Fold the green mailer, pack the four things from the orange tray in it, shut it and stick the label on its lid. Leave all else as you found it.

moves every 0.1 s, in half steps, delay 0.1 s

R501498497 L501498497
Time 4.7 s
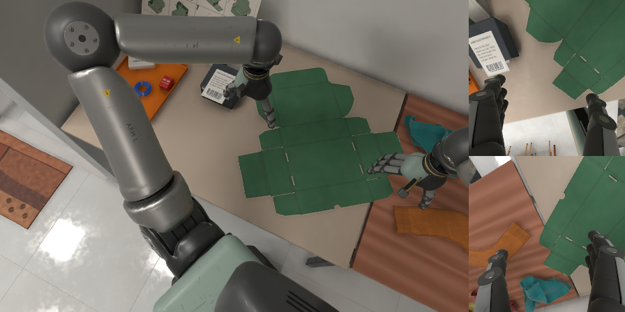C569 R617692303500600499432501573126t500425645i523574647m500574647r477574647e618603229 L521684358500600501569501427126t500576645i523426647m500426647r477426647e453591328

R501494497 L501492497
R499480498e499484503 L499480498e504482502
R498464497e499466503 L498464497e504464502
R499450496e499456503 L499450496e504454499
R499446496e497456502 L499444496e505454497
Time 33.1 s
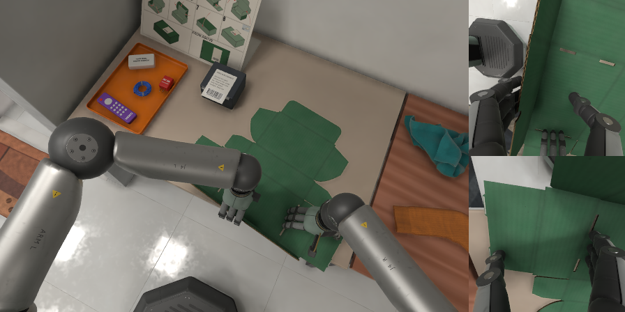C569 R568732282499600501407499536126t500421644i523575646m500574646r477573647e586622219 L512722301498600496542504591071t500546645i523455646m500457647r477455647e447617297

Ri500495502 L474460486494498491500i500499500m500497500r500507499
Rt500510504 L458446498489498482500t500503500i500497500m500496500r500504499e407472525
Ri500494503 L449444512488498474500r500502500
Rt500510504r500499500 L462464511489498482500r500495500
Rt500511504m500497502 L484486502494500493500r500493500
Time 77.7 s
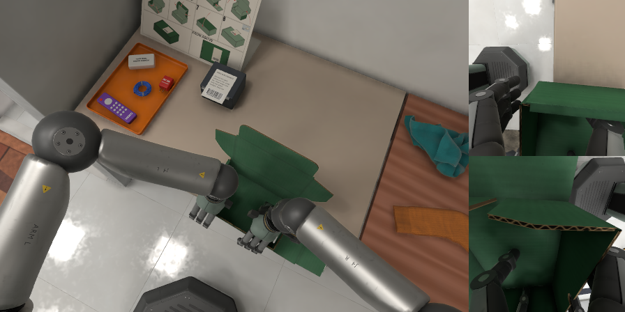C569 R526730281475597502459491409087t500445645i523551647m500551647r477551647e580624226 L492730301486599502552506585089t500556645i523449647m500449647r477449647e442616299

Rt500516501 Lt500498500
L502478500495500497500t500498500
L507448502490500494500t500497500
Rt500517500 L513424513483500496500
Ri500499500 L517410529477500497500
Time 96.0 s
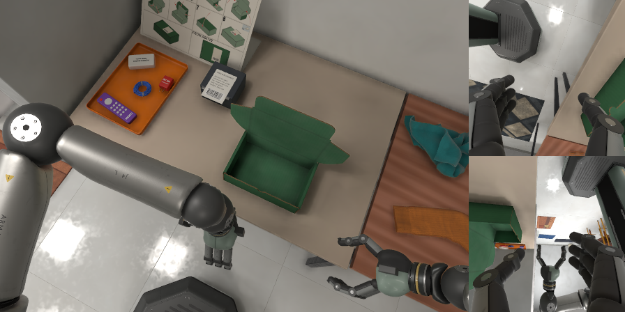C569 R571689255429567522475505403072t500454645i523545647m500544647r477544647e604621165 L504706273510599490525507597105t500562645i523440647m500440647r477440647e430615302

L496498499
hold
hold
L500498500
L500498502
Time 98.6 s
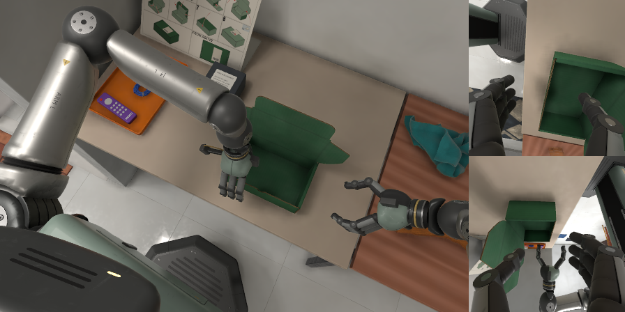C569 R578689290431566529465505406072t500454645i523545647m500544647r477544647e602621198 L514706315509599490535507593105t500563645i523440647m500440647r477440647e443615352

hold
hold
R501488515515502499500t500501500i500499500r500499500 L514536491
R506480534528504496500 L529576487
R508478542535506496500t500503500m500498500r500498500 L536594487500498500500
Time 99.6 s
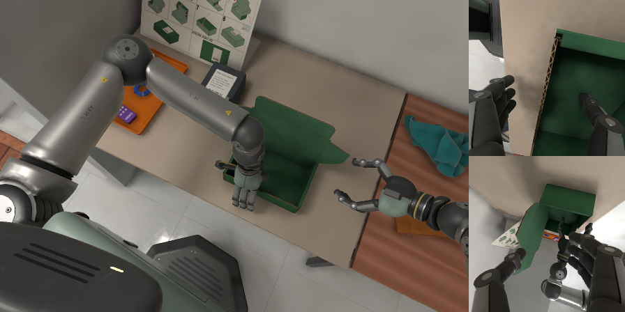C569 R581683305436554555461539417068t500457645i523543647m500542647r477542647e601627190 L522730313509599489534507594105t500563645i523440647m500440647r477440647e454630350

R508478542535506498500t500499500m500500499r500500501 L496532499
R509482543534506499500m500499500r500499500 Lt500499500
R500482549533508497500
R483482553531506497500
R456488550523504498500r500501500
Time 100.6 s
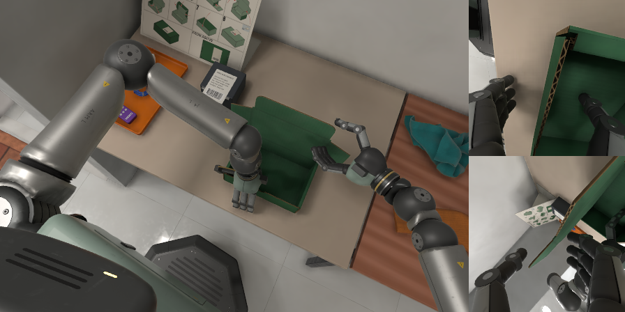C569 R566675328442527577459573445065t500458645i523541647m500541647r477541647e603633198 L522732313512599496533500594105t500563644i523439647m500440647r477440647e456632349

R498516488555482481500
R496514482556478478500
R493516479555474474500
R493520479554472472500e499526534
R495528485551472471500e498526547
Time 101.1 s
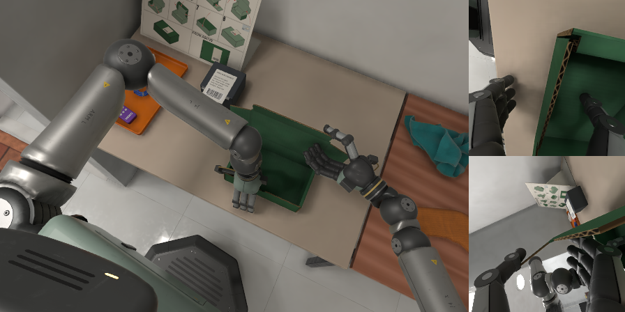C569 R563678325431502572482596480068t500456645i523541646m500541647r477541647e603641202 L523732313512599496534500594107t500565645i523439647m500440647r477440647e456631349

R496538489549470470500t500503500i500499500m500499500r500499500e499526556 Lt500495502
R497552492542472470500t500508500i500499500m500497500r500497500
R498560494535476473500t500513499i500497500m500494500r500494500 Lt500494502
R499542498519486483500t500515499i500497500m500494500r500494500 Lt500494502
Rt500512499i500499500m500497500r500497500 Lt500493502
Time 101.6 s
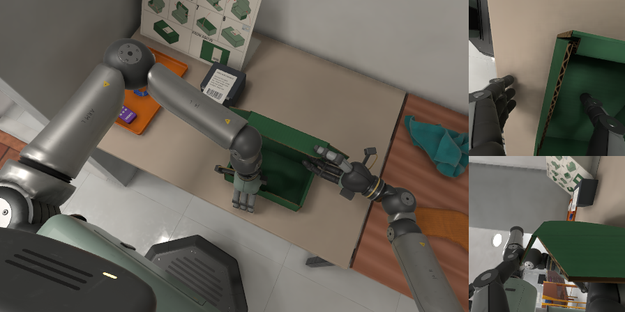C569 R562687321414496551508598520066t500455645i523536646m500539647r477539647e602648215 L523732313512599496534500594107t500565645i523439647m500440647r477440647e456631349

Ri500499500m500497499r500498499
Rt500505499i500502500m500500499 Lt500493502
R501500502496502501500t500502500i500503500m500501500r500501500
R501480504483512512500t500501500 Lt500492503
R503458503469522526500t500501500m500502501r500502501
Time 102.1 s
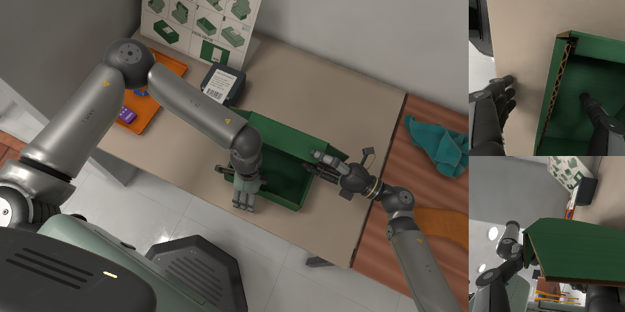C569 R562689320413497549510597522058t500460645i523534646m500535646r477535646e601648216 L523732313512599496534500594107t500564645i523439647m500440647r477440647e456631349

R512454498460528531500t500501500i500503500m500503500r500503500
R525458493456530531500t500498500i500505500m500505500r500505500 Lt500492502
R542466487454528527500t500497500
R558474484453526523500t500498500
R570480482452522521500
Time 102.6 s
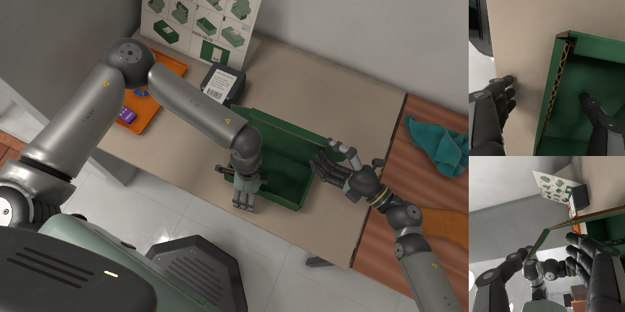C569 R567679320429499570485598487064t500458645i523540646m500540646r477540647e602642199 L523732314512599496534500594106t500563645i523439647m500440647r477440647e456631349

R574486482450520520500t500499500i500502500m500501500r500502500 Lt500491502
R563502486447514517500m500501500
R547518490443506514500t500498500 Lt500491502
R530534496443500512500t500498500i500502500m500502500r500502500e509466531 Lt500491501
R519544500442494510500r500501500e510466558
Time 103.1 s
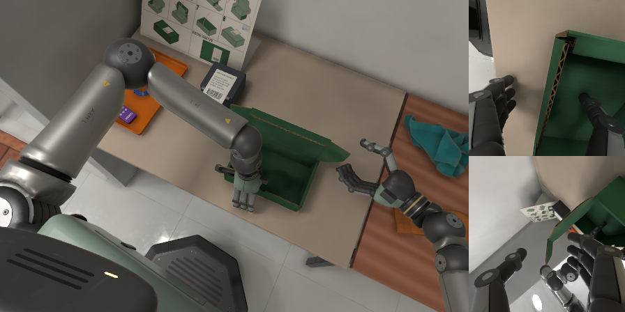C569 R585678315439524575465577447066t500457645i523542646m500541646r477542647e601635189 L523732314512599496534500594106t500563645i523439647m500440647r477440647e456631349

R511548500441492508500t500497500i500503500m500503500r500503500
R509552501441492508500t500498500i500501500m500502500r500501500
R509552501443492507500t500496500i500503500m500504500r500504500 Lt500491502
R505552502444490509500t500498500i500501500m500501500r500501500
R497548503450492507500t500496500i500504500m500504500r500504500
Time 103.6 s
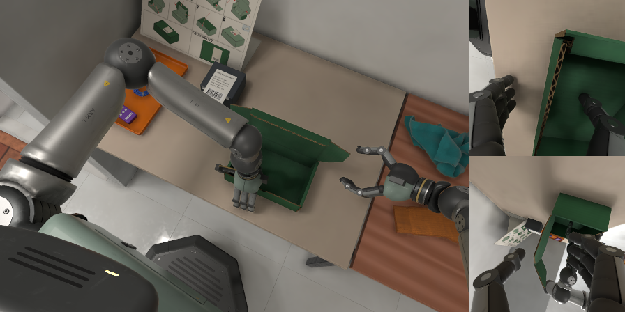C569 R589692314431553550464535413072t500454645i523544646m500544646r477544647e603627209 L523732314512599496534500594105t500563644i523439647m500440647r477440647e456631349

R483544506460494506500t500499500i500502500m500501500r500501500
R455540510475498502500t500496500i500504500m500504500r500504500 Lt500491503
R431534510492502501500t500499500i500501500m500501500r500501500
R436520480501504504500t500496500i500504500m500504500r500504500
R451510452502506506500t500499500i500501500m500501500r500501500
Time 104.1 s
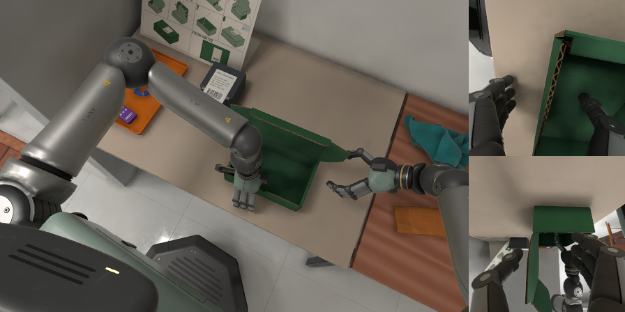C569 R581704316427561530466505406079t500451645i523548646m500548647r477548647e601626226 L523732314512599496534500594105t500563645i523439647m500440647r477440647e456631349

R452508449502514506500t500496500i500504500m500504500r500504500
R442504463504522505500t500501500i500501500m500501500r500501500
R435500485503530503500t500499500i500504500m500504500r500504500
R432494507501534502500t500503500i500501500m500501500r500501500e497512444
R434490530500536500500t500500501i500504500m500504500r500504500 Lt500490503
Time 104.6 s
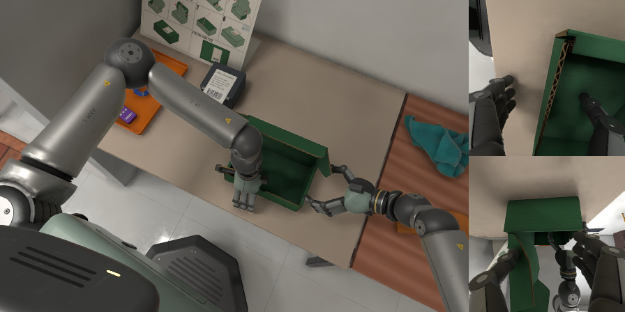C569 R567706306431557543451506413090t500443644i523551646m500551647r477551647e603633203 L523732314512599496534500594106t500563645i523439647m500440647r477440647e456631349

R440490545500534500500t500503501i500501500m500501500r500501500
R450494556503530503500t500501501i500504500m500504500r500504500
R461498563505526502500t500503501i500501500m500501500r500501500
R472504565505522502500t500499500i500504500m500504500r500504500 Lt500489502
R482506562503520503500t500497500
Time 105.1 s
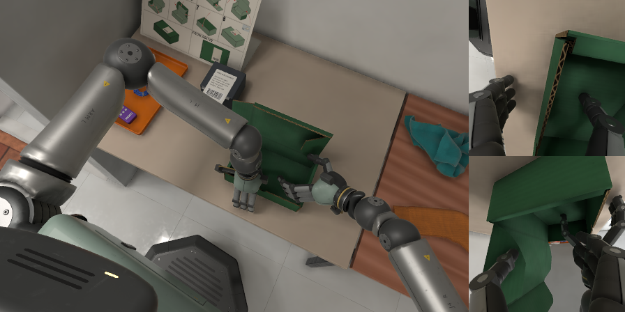C569 R553705318447557563426505433093t500444645i523555646m500555647r477554647e603636203 L523732314512599496534500594106t500563645i523439647m500440647r477440647e456631349

R491504539503512503500
Rt500495500
Rt500495499
Rt500494499
R501500497499498498500t500493499i500501500m500501500r500501500
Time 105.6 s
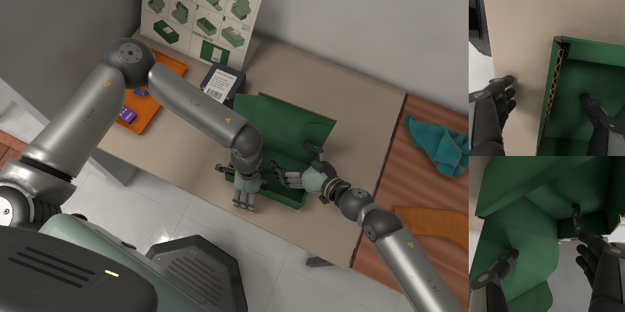C569 R551706326452554569420505440096t500444645i523557646m500557647r477557647e603638208 L523732314512599496534500594107t500564645i523439647m500440647r477440647e456631349

R509498465494490496500t500492499
R518494432490480491500t500492499i500501500m500501500r500502500 Lt500487503
R530492424490472491500t500492499i500502500m500502500
R535494432491468493500
R543498447494468494500t500495499i500502500m500502500r500502500e498474488
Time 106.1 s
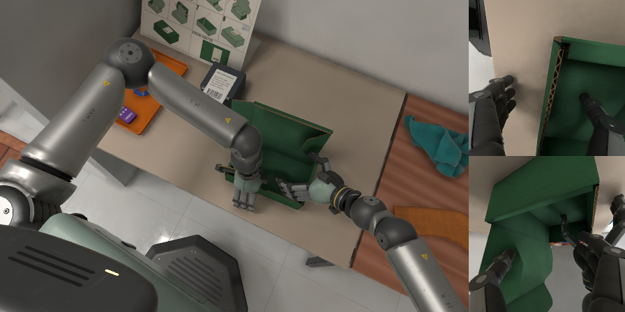C569 R554705315447560560428506431104t500437644i523558647m500558647r477559647e603635200 L523732314512599496534500594107t500564645i523439647m500440647r477440647e456631349

R544498457494468494500t500500501e499474504
R535500456492472494500t500503501
R518504449488478491500t500504501
R495506438483488487500 Lt500486503
R476508432482496485500t500502500
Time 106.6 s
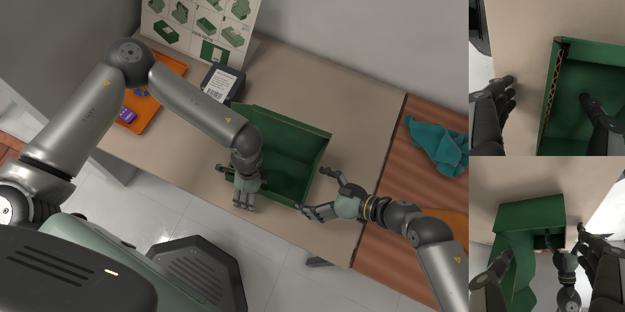C569 R564705301438567541448505414107t500435645i523560647m500560647r477560647e603630198 L523732314512599496534500594106t500564645i523439647m500440647r477440647e456631349

R477506453488500489500
hold
R498500501 Lt500486502
hold
hold
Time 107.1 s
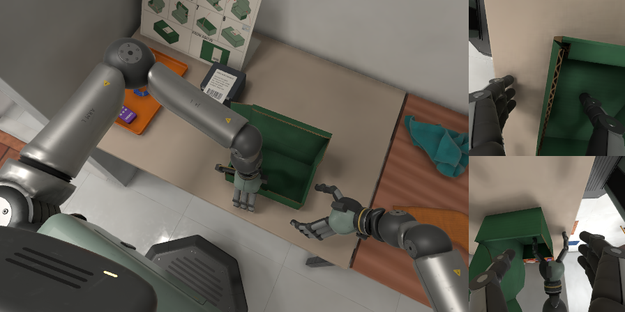C569 R560706291442574534450501413105t500438645i523560647m500560647r477560647e602629194 L523732314512599496534500594106t500564645i523439647m500440647r477440647e456631349

Lt500486502
L490500495
L489458500485498505500
R487498505495500493500 L492418503489494504500t500489502
R466494512487498481500 L493394505492494503500t500504500
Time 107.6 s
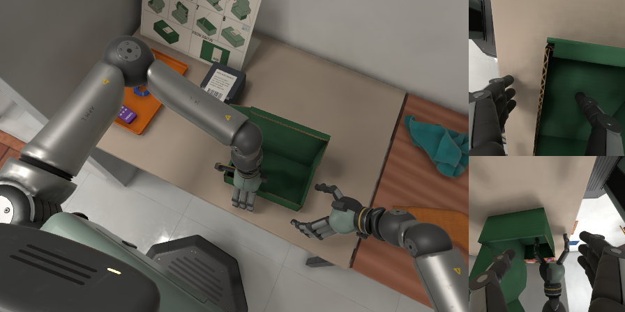C569 R561707291442574534450500413105t500438645i523560647m500560647r477560647e602629194 L522729314510599492534504594097t500554646i523439647m500440647r477440647e454629350

R452492519481498475500 L486406507496498499500t500509499
R449494523479498471500 L474434518495502493500t500510498
R449496523479498471500e493456605 L459462527495504485500
R449496523479498471500 L438480539493510475500t500504499e372504533
R448496521481498471500 L423492546493514469500
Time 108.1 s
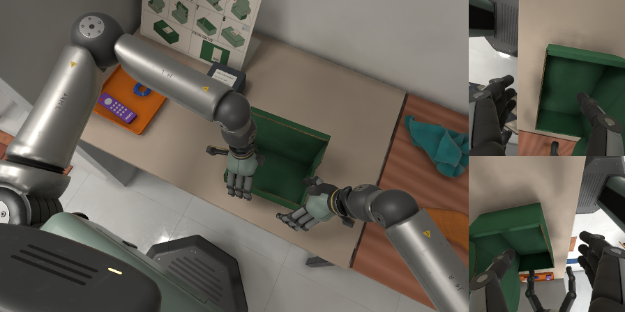C569 R550706296460590519451497413105t500438645i523560647m500560647r477560647e602621214 L517708318515598488533506594103t500560646i523439647m500440647r477440647e441619354

R446498521481498471500 L419494548492514467500
R452512521482498474500 L422496549493514469500
R466532523484500480500 L428496553493514469500
R480558520489500487500 L439496560490512467500
R496582518495500493500 L453494570490512467500e389526463
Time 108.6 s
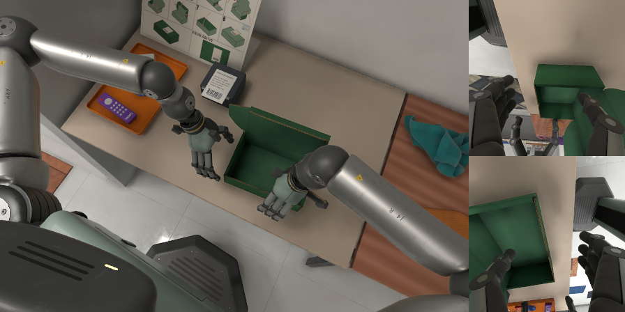C569 R539709301483599502451494413105t500438645i523560647m500560647r477560647e593613244 L498706331541589478546501589105t500562645i523439647m500440647r477440647e396627356

R505588513 L474492577491510469500e430514472
R507578508 L499496581492504471500
R505560502 L520500574492500477500
R502548499 L532502559491500482500
R501532497 L545502524490498484500
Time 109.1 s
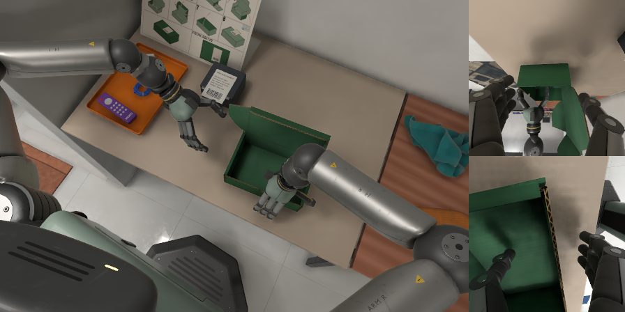C569 R539730305486599500451493413105t500438645i523560647m500560647r477560647e589624254 L493705351561572468551495586105t500562645i523439647m500440647r477440647e379632350

Re494512508 L561504487490496482500
L553506458490496484500t500498500
R503520497t500500501 L515508440493496487500t500495500i500502500m500501500r500501500
L497506431497490491500t500498500i500501500m500500499r500500499
R501518496 L506504432498480494500i500499500m500499500r500499500
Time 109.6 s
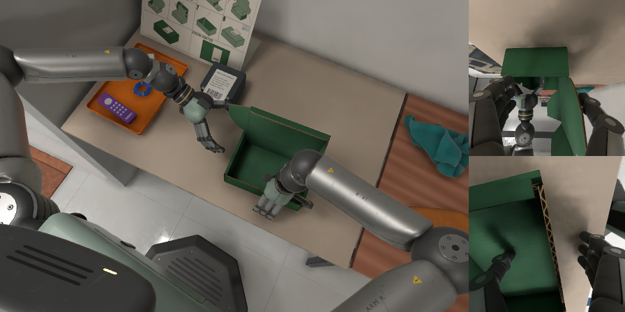C569 R539732306489599504451498413104t500438644i523560647m500560647r477560647e590625254 L504706347571560464548495587103t500561645i523439647m500440647r477440647e382639351

Rt500499501 L527500439499472496500t500491502i500503501m500503501r500503501
L546494450497468499500t500479502i500509501m500509501r500509501e515510505
L561492461498466501500t500479502i500508501m500508501r500508501
Rt500498502 L574490476500468500500t500488501i500503500m500503500r500503500
L578492487499472498500t500487500i500502500m500502500r500502500
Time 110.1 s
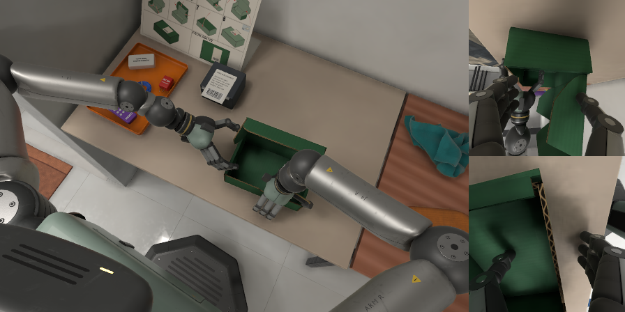C569 R539732306489599505450499413105t500437644i523561646m500560647r477560647e590625254 L511707335580558485522495597093t500558646i523446648m500447648r477446648e381643350

Rt500503502 L577498500501474496500t500487500i500502500m500503500r500503500
Rt500507502i500498501 L572502517501476496500t500487500i500504500m500504500r500504500
Rt500511503 L562506525501480496500t500489500i500506500m500505500r500505500
Rt500513503 L546504522501486496500t500511499i500497499m500496499r500497499
Rt500514503i500497501 L522502509t500517499m500495499
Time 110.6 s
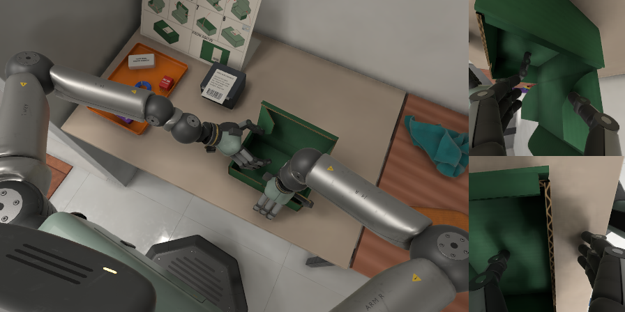C569 R540732306489599504450497413113t500429644i523563646m500560647r477560647e589625255 L529706338583555506497495600075t500543646i523450648m500451648r477451648e398649355

Rt500516503i500496501 L505500502t500519498i500495499r500495499
Rt500517503 Lt500515498
Rt500519503i500495502 Lt500512498
Rt500520503i500494502
Rt500521503
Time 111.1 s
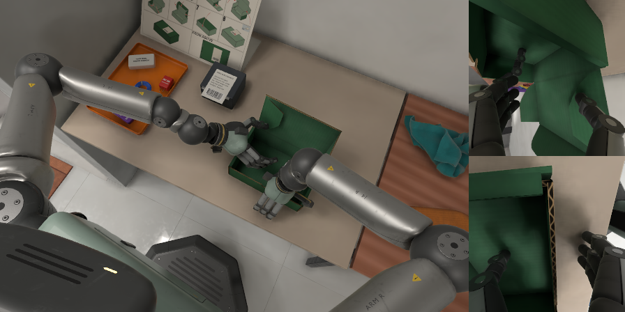C569 R540732307489599504450498413112t500430643i523564646m500560647r477560647e589625255 L532707339584554508494495600094t500558645i523446647m500446647r477446647e400650355

Rt500522503i500492502 L498498501t500505499i500501500m500501500r500501500
Rt500522503i500492501 L475496490500506506500t500504499e484480502
Rt500522503 L445494477500516511500t500501500e459468498
Ri500492501 L430494476502524512500t500496501r500501500e446468492
Rt500521503 L431494484502528512500t500490501i500503500m500503500r500503500e445468490
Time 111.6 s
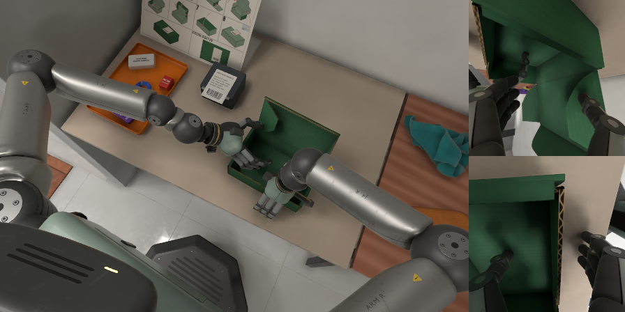C569 R540732307489599504450498413107t500435644i523562647m500560647r477560647e589625255 L526706337582557503499495600097t500561644i523446647m500447647r477447647e396646355

Rt500521503 L437494497501530510500t500484501i500506500m500506500r500506500
Rt500521503 L443496507500530506500t500482500i500508500m500508500r500508500
L448496514499530504500t500501500i500499500m500499500r500499500
L451496517501530504500t500505500i500497500
L468498511501520504500
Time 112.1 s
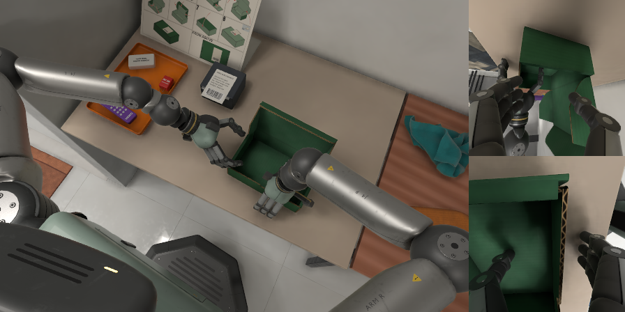C569 R540732307489599504450498413105t500437645i523560647m500560647r477560647e589625254 L510705336576563483526495596076t500546645i523452647m500452647r477453647e382640351

hold
Rt500520502
hold
Rt500520502i500495501
hold
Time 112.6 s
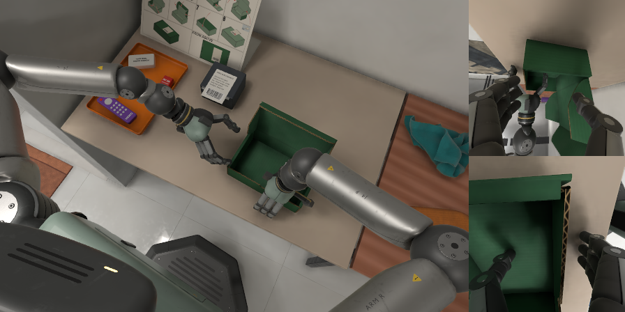C569 R540732307489599505450498413104t500438645i523560647m500560647r477560647e589625254 L505705338573564477535495594086t500552645i523449647m500449647r477449646e380638350

hold
L503498497
Ri500496501
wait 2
R496472482t500518503 L466496523506510517500t500499500i500501500m500502500r500502500
R495426479 L431490546511518536500t500497500
